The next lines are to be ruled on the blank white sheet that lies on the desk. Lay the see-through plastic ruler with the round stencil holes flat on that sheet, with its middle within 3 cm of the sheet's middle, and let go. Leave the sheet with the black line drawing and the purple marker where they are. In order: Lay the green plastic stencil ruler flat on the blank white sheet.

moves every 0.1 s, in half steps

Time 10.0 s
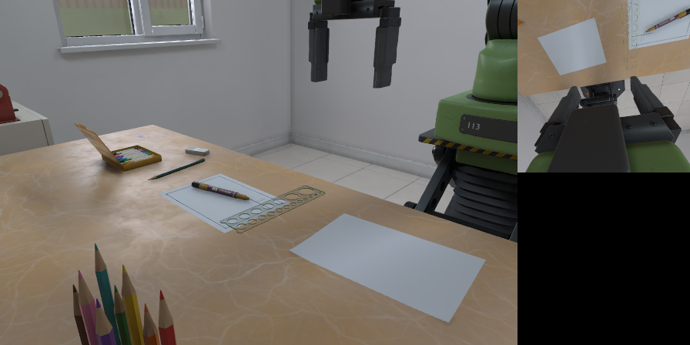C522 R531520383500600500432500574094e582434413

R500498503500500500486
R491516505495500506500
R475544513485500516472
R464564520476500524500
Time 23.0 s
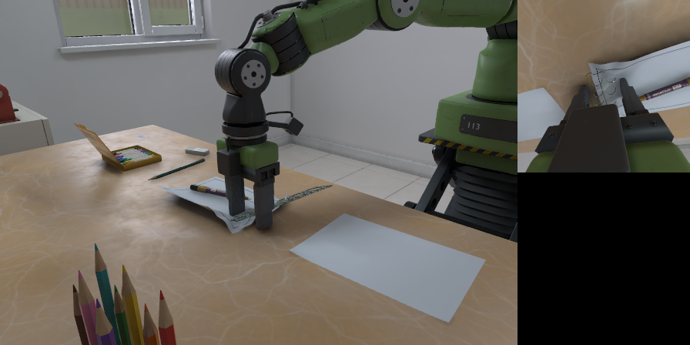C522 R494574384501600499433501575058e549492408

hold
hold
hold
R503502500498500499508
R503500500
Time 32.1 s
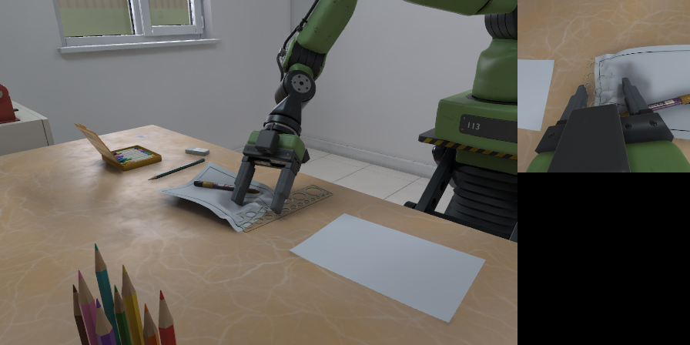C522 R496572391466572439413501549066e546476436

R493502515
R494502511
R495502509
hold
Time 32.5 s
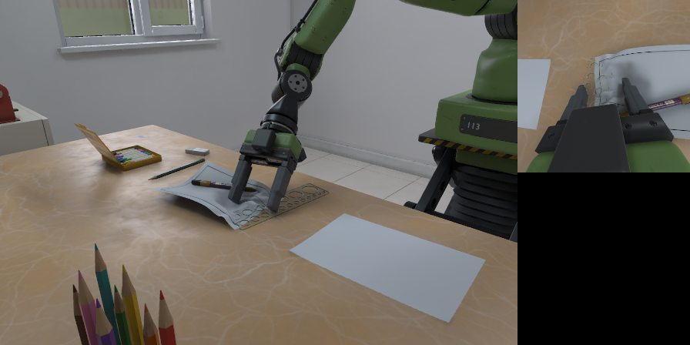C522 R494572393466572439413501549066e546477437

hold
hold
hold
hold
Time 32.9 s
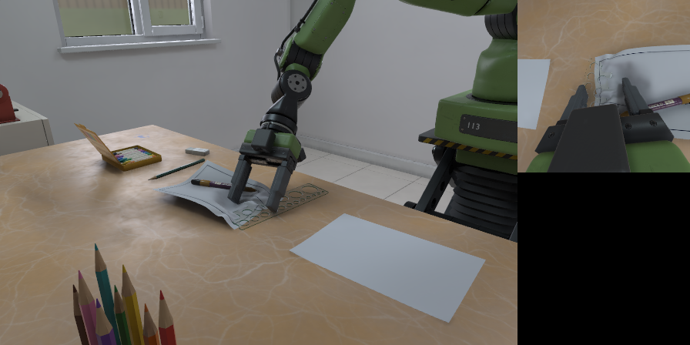C522 R494572393466572439413501549066e546477437

hold
hold
hold
hold
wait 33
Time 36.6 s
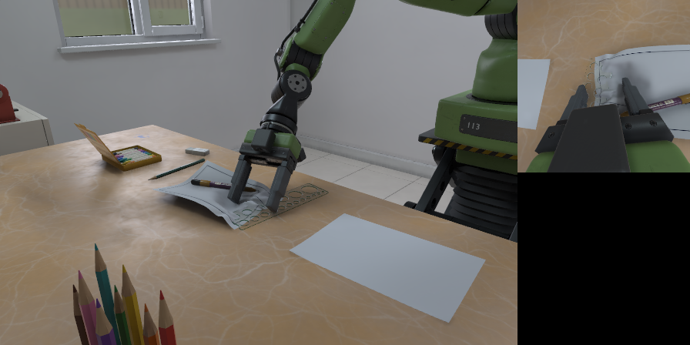C522 R494572393466572439413501549066e546477437

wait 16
R503498502
R503494502
R502490501
R500486500
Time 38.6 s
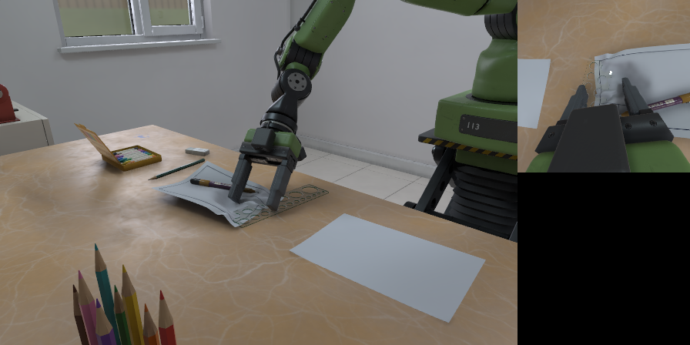C522 R494571393466572439413501549066e546476437

R500480497
R495474494500500500491
R489472484
R481474475500500500486
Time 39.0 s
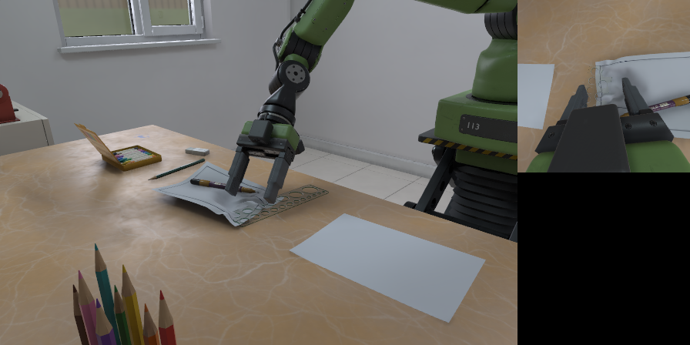C522 R493567392467572439413501549066e547474436

R475484470
R474492472
R485496481
hold
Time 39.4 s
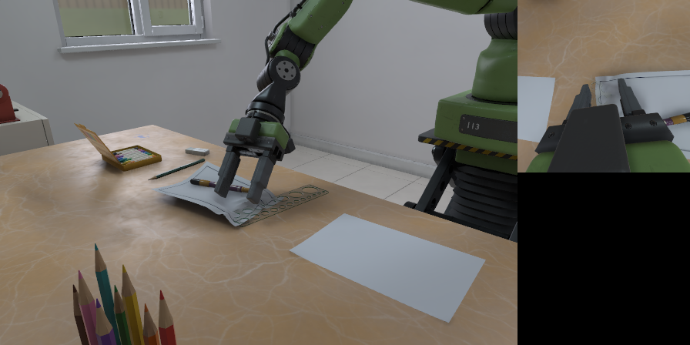C522 R488565386467572439413501549052e547475433

R502498501
hold
hold
hold
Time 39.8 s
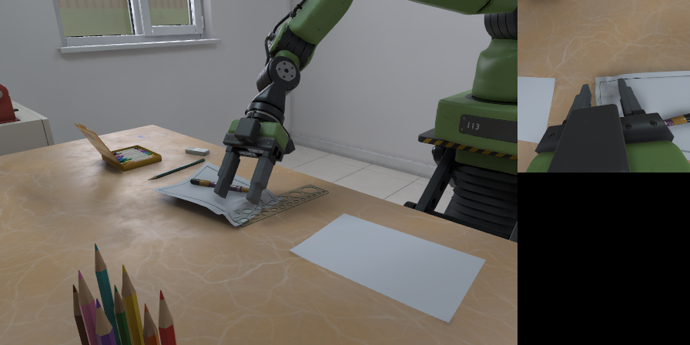C522 R488565386467572439413501549052e547475433

R502508501
R504520501
R503520502
R502514501
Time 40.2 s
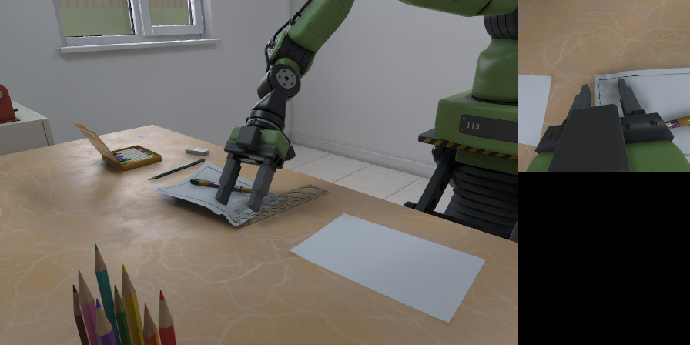C522 R488569386467572439413501549052e546478433

R502510501
R503510500
R502508501
R502508501
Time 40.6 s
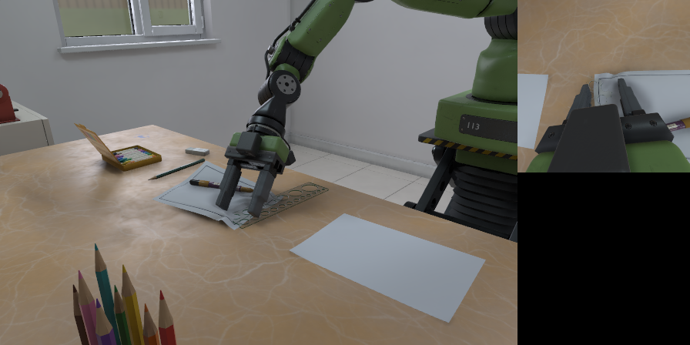C522 R488571386467572439413501549052e545480433

hold
hold
hold
R502506497
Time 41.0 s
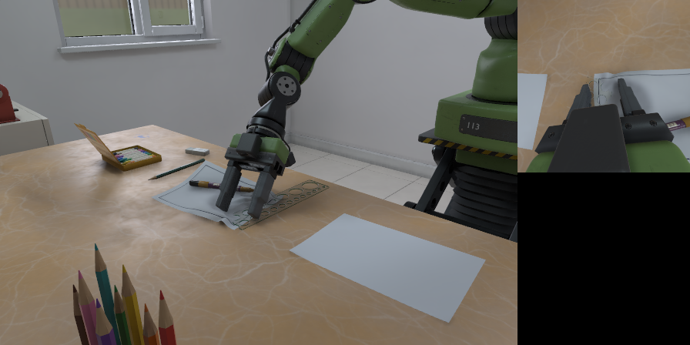C522 R488572386466572439413501549052e545481433

R504510495500500497504
R505510496
R508510496500500497508
R508510496
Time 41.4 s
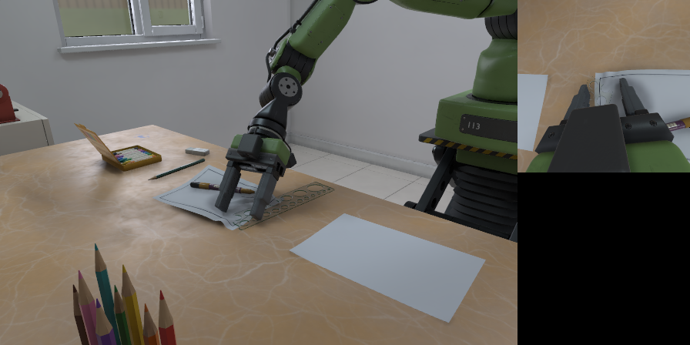C522 R488572386466571439413500549058e545481433

R508510496500500497507
R509510495
R508510496501500496504
R510510497
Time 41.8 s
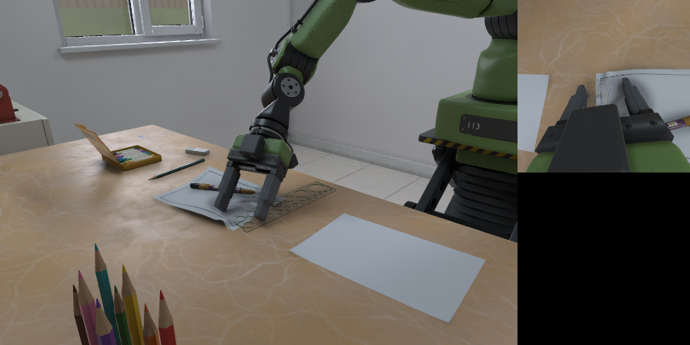C522 R489572385465571439413500550067e545480433

R510510497499500494506
R511510496
R510510497
hold
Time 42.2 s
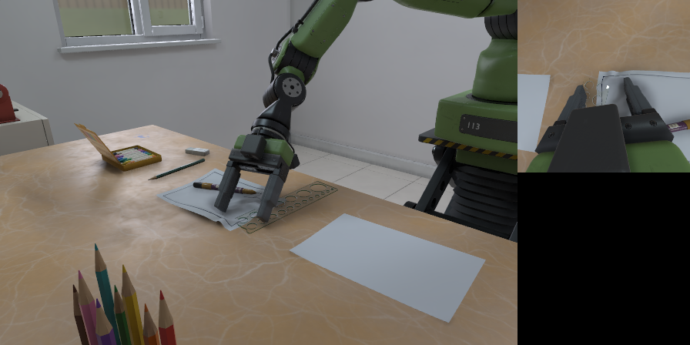C522 R490572385465571439413500550071e546480432

hold
hold
hold
hold
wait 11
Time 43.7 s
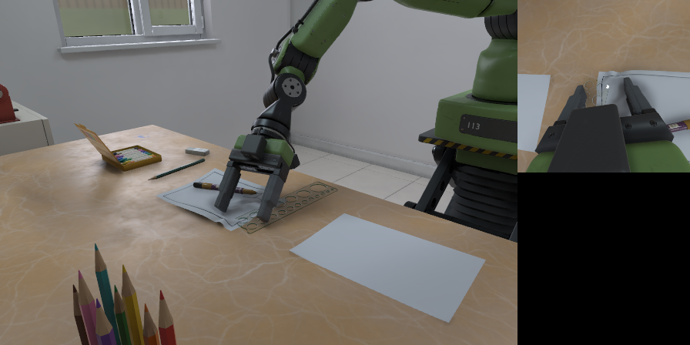C522 R490572385465571439413500550071e546480432

hold
hold
hold
hold
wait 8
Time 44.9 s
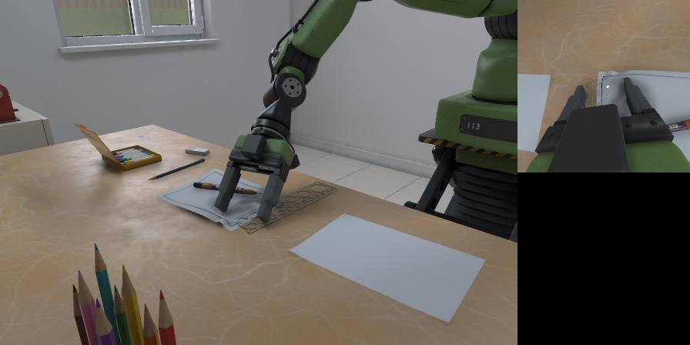C522 R490572385465571439413500550071e546480432

hold
hold
hold
hold
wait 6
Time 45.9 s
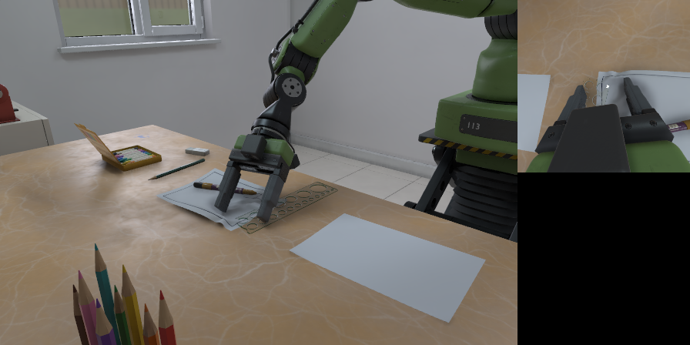C522 R490572385465571439413500550071e546480432

hold
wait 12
R508510499499500494505
R510510497
R511510496499500494509
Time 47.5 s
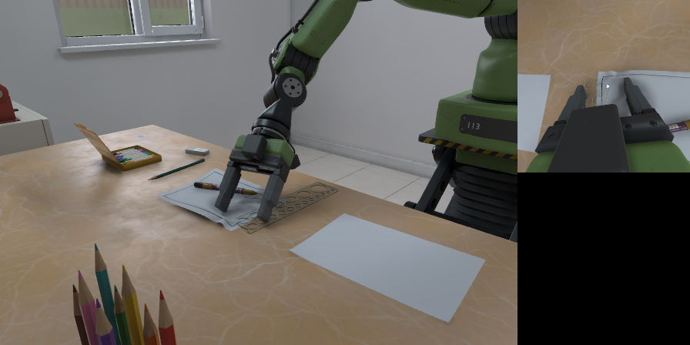C522 R490572385465571439413500550071e546480432

R512510494
R514510495499498494513
R511510496
R508512499501500496504
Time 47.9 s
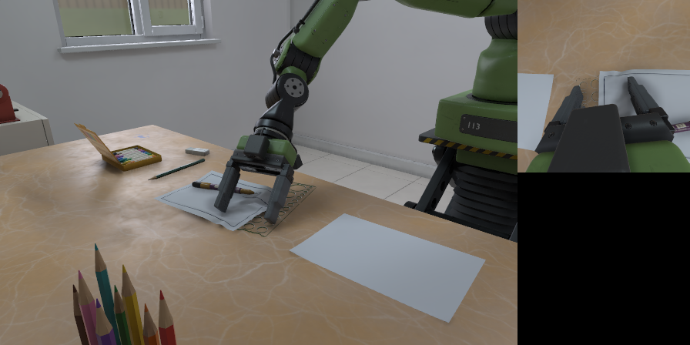C522 R491572384466571438413501549088e546479432

R510510497
R510512497501500496505
R512510497
R512512497
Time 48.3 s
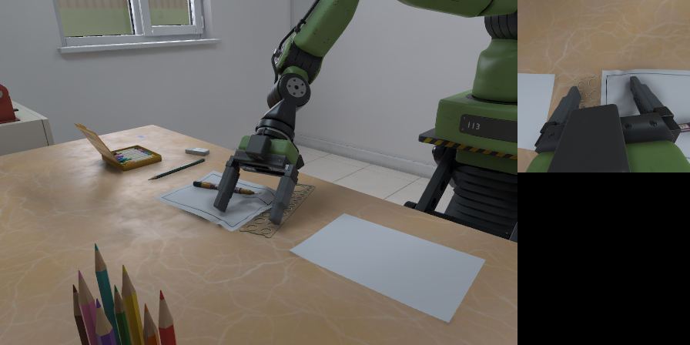C522 R492572383466571439413501550094e546479432

hold
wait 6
R506508499
R506504499501500496500
R504500501502500497500
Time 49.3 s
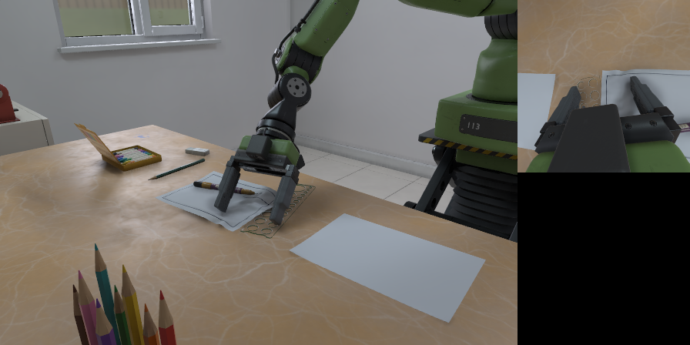C522 R492572383466571439413501550094e546478431

R502496501501500498500
R502492501
R502486501
R506476502500498500500
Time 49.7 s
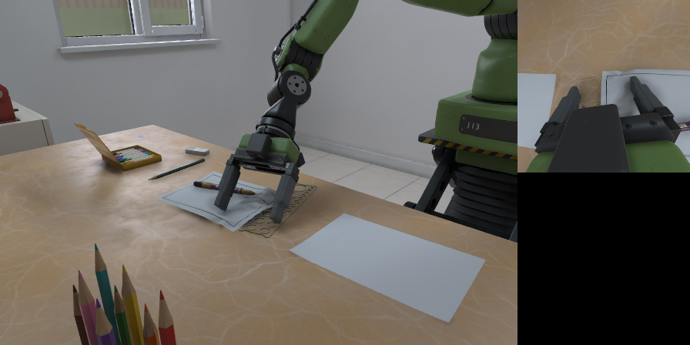C522 R492571383466572439413501550094e546477431

R510470503500498500486
R515470504
R519472505500498500473
R524474506
